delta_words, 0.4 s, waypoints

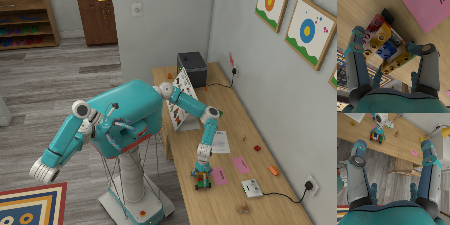R -190 879 838, 75 67 -3, -19 16 -97, 126, tips 0 -73 123, 72 0 123, 0 72 123, -72 0 123. L 202 1343 959, 1 100 -2, 98 -1 17, 56, tips 0 38 122, 75 0 122, 0 -32 122, -75 0 121. Base. Camera 1412, 1 67 75, 100 -1 0

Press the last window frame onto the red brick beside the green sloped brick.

R right 0r500500500 L down 2 tipaway 0 open 58t500531502i517500490m500465503r483500490 B500500500
